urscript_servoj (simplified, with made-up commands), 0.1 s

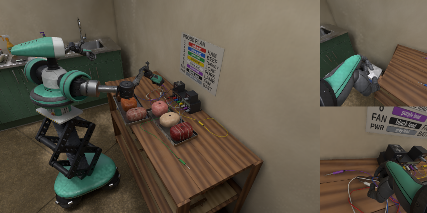R joints 83 58 -78 81 45 -67 100, 663 -406 110, 36 19 -91, 47 -88 1, 12, tips 17 28 106, 17 66 108, 6 44 74, -10 40 66, -21 39 60. L joints 53 61 -27 117 64 -74 73, 537 210 244, 17 -57 -81, -94 -33 3, 11, tips 18 -29 106, 17 -66 108, 6 -44 74, -10 -40 66, -22 -40 59. Torso joints 264. Base. Camera -571 -1210 905, 69 44 -57, 53 -85 0
right: servoj([1.4419, 1.0098, -1.3611, 1.4059, 0.7839, -1.1659, 1.7435])
right: rq_move(224)
right: set_thumb([0.017, 0.028, 0.106])
right: set_index([0.017, 0.066, 0.108])
right: set_middle([0.006, 0.044, 0.074])
right: set_ring([-0.010, 0.040, 0.066])
right: set_little([-0.021, 0.039, 0.060])
left: servoj([0.9227, 1.0605, -0.4645, 2.0379, 1.1222, -1.2978, 1.2663])
left: rq_move(226)
left: set_thumb([0.018, -0.029, 0.106])
left: set_index([0.017, -0.066, 0.108])
left: set_middle([0.006, -0.044, 0.074])
left: set_ring([-0.010, -0.040, 0.066])
left: set_little([-0.022, -0.040, 0.059])
set_torso([0.264])
set_base([0.000, 0.000, 0.0000])

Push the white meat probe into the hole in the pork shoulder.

right: servoj([1.3734, 0.9881, -1.3729, 1.3697, 0.7386, -1.0970, 1.7875])
right: rq_move(223)
right: set_thumb([0.017, 0.029, 0.106])
right: set_index([0.017, 0.065, 0.108])
left: servoj([0.9230, 1.0599, -0.4648, 2.0369, 1.1221, -1.2977, 1.2658])
left: rq_move(225)
left: set_little([-0.021, -0.039, 0.059])
set_base([0.000, 0.000, -0.0007])
